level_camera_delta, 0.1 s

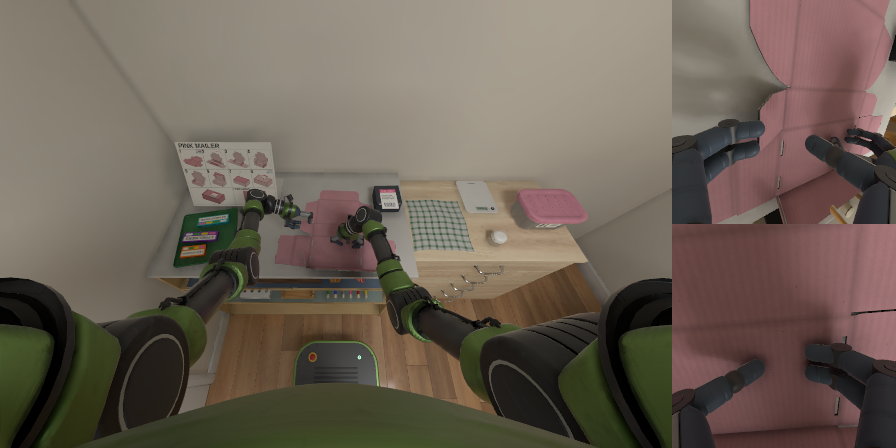R 52 889 458, 2 100 1, 100 -2 -4, 38, tips 0 -27 129, 12 28 131, -12 28 131. L -135 834 533, 48 88 3, 88 -47 -5, 41, tips 0 29 130, 12 -26 130, -12 -31 131. Base. Head 0 57. Camera 1753, 0 84 54, 100 0 0

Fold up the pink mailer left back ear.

R502510496499500498508t500491504i500500500m500500500 L528492498499501494497t500500501i500499500m500507499 B500500500 E501500
